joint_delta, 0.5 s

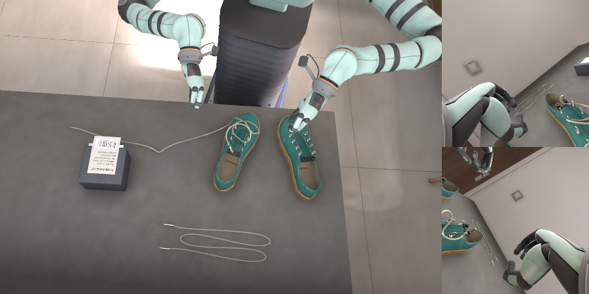R joints 53 43 -32 119 43 -81 57, 581 -102 188, 55 6 -84, 74 43 51, 7, tips 15 25 90, 15 53 92, 6 36 62. L joints 75 74 -59 122 58 -62 102, 567 158 202, 32 -34 -88, -94 1 -34, 7, tips 15 -26 90, 15 -54 92, 5 -36 62. Torso joints 210. Base. Camera 1020 50 1014, -39 -5 -92, -28 96 6

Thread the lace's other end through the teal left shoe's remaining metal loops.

R462518593510616441633500t500500500i500500500m500500499 L500500500500500500500501t500500500i500500500m500500500 B500500500
